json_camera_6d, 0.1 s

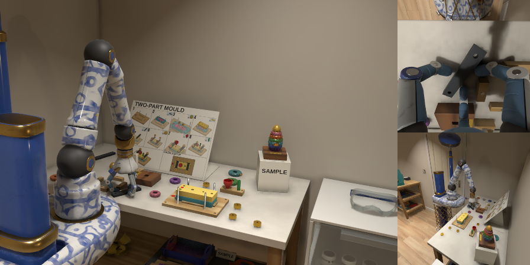R -279 230 1641, -3 96 28, -62 -24 75, 46, tips 0 -31 132, 27 15 132, -27 16 132. Base. Camera 708, 4 -96 -29
{"arm": {"position": [-0.279, 0.230, 1.641], "rotation": [-0.782, 0.152, -0.604, -0.622, -0.239, 0.746], "gripper": 0.046, "thumb": [0.000, -0.031, 0.132], "index": [0.027, 0.015, 0.132], "middle": [-0.027, 0.016, 0.132]}, "base": [0.000, 0.000, 0.000]}

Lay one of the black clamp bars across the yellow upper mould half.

{"arm": {"position": [-0.280, 0.231, 1.641], "rotation": [-0.783, 0.153, -0.603, -0.622, -0.239, 0.746], "gripper": 0.044, "thumb": [0.000, -0.029, 0.132], "index": [0.024, 0.014, 0.132], "middle": [-0.024, 0.014, 0.132]}, "base": [0.000, 0.000, 0.000]}
